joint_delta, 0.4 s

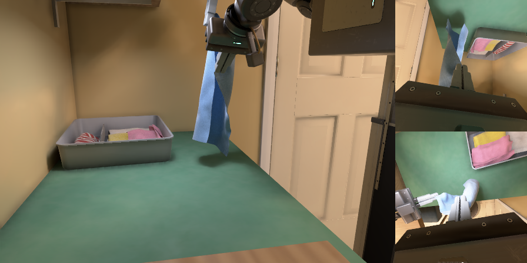R joints 127 22 -102 122 -70 18 8, 458 -111 405, 20 9 -98, 8 -99 -7, 2. L joints 90 37 -99 123 -30 -5 80, 453 11 290, 9 -79 -61, 99 3 10, 2. Torso joints 787. Base. Camera 617 674 301, -16 -96 -24, -99 16 0

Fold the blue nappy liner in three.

R513507471515517487680499 L532486500511468479537498 B500500500
